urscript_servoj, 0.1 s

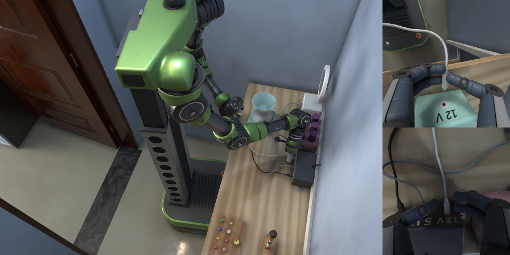R joints -32 22 57 -29 -106 -53, 489 -16 869, -5 2 -100, 12 99 1, 24, tips 0 -21 130, 12 20 130, -12 20 130. L joints -48 -30 102 -46 -102 -58, 224 226 846, 7 25 -97, 30 92 26, 2, tips 0 8 123, 12 -9 130, -12 -12 131. Torso joints 788. Base. Camera 282 -830 2318, -17 53 -83, 98 16 -10
servoj([-0.5659, 0.3832, 0.9954, -0.5097, -1.8447, -0.9278]) # right
rq_move(207) # right
set_thumb([0.000, -0.021, 0.130]) # right
set_index([0.012, 0.020, 0.130]) # right
set_middle([-0.012, 0.020, 0.130]) # right
servoj([-0.8340, -0.5273, 1.7800, -0.8110, -1.7863, -1.0099]) # left
rq_move(251) # left
set_thumb([0.000, 0.008, 0.123]) # left
set_index([0.012, -0.009, 0.130]) # left
set_middle([-0.012, -0.012, 0.131]) # left
set_torso([0.788])
set_base([0.000, 0.000, 0.0000])

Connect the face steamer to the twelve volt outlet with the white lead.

servoj([-0.6522, 0.1918, 1.4402, -0.5541, -1.9530, -0.9074]) # right
servoj([-0.8359, -0.5278, 1.7805, -0.8105, -1.7875, -1.0083]) # left
rq_move(255) # left
set_thumb([0.000, -0.006, 0.114]) # left
set_index([0.012, 0.007, 0.119]) # left
set_middle([-0.012, 0.006, 0.119]) # left
